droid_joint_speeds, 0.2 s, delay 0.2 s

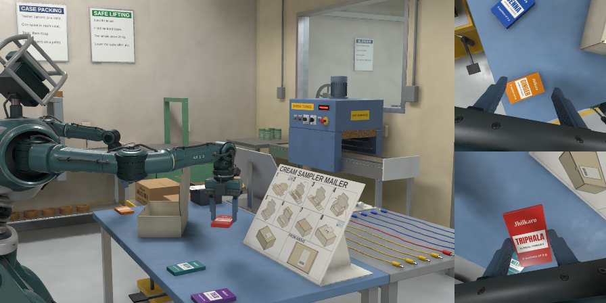R joints 86 44 -81 55 84 -93 -38, 585 -394 928, -1 0 -100, 75 -66 0, 57. L joints 105 70 -111 109 90 -65 10, 474 312 927, 27 -15 -95, -48 -88 0, 74. Torso joints 362. Base. Camera -85 -1750 1327, 45 89 -13, 89 -45 -1

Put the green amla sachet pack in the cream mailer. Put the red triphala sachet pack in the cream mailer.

[-0.13, 0.41, 0.09, 1.11, 0.03, -0.07, 1.49, 0.51, -0.08, -0.10, 0.03, -0.19, 0.21, -0.17, -0.99, 0.33, 0.000, 0.000, 0.000, 0.00]
